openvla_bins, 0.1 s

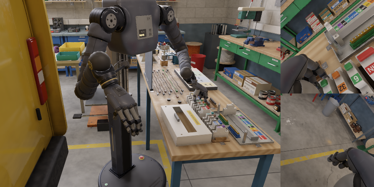R -47 100 703, 0 91 41, 73 28 -62, 96, tips 15 -12 123, 21 106 124, 4 106 125, -13 107 122, -28 104 102. L 383 53 1325, 0 91 42, -99 4 -9, 26, tips 15 -18 125, 15 -74 126, 7 -43 74, -10 -40 66, -22 -39 60. Base. Camera 664, 0 -91 -41

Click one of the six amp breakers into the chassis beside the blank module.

128 128 128 128 128 128 255 128 128 128 128 128 128 128 128 128 128 128 128 128 128 128 128 128 128 128 128 128 25 128 123 127 128 132 127 128 128 127 128 128 127 128 128 127 128 128 128
